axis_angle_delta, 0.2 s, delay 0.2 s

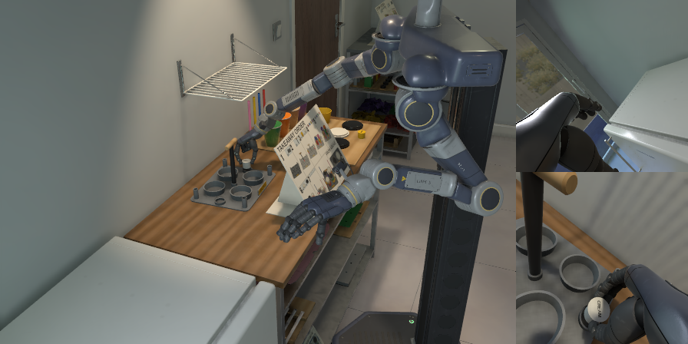R 590 -451 52, 3 21 -98, 99 -12 0, 29, tips 14 24 124, 24 68 126, 7 68 125, -10 43 56, -22 41 51. L 360 388 287, 43 25 -87, -75 -43 -50, 96, tips 15 12 123, 21 -106 124, 4 -106 125, -13 -107 122, -28 -104 102. Base. Camera 348 1377 1009, 9 -87 -48, -100 -8 -5

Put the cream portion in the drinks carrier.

right position: -0.2 0.0 -0.6; rotation: -0.59 -0.19 0.78 0.2; gripper: 1.4; thumb: 0.1 1.2 -0.3; index: -0.1 -0.6 -0.2; middle: 0.0 -0.5 -0.2; ring: 0.0 -0.1 0.0; little: 0.0 0.0 0.0
left position: 0.0 0.0 0.0
base: 0.0 0.0 0.0
